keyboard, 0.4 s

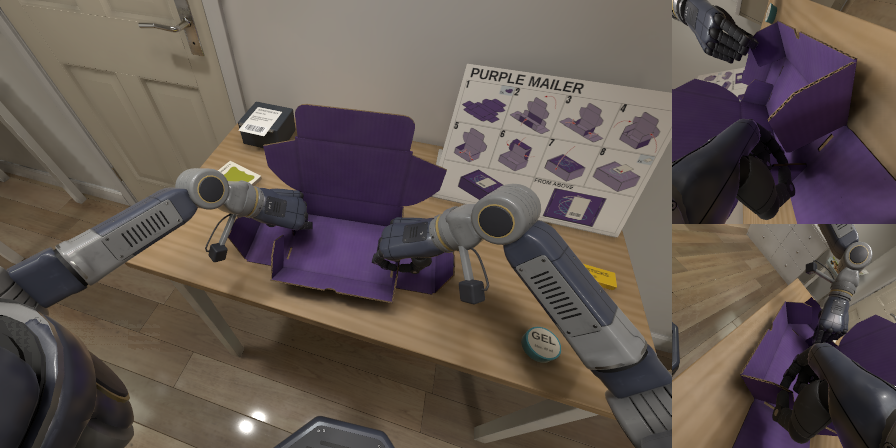R 111 532 312, 3 99 14, -97 0 23, 0, tips 18 36 107, 19 52 109, 6 44 74, -10 40 66, -22 39 59. L -90 573 449, 10 86 49, -99 2 17, 0, tips 18 -37 106, 19 -51 108, 7 -45 63, -10 -43 56, -22 -42 51. Base. Head 12 52. Camera 1386, 0 79 62, 100 0 0

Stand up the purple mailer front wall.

R> d1 f1 w3 thumb 2 18 -13 index 4 -16 -13 middle 0 0 -5 ring 0 0 -4 little 1 0 -4
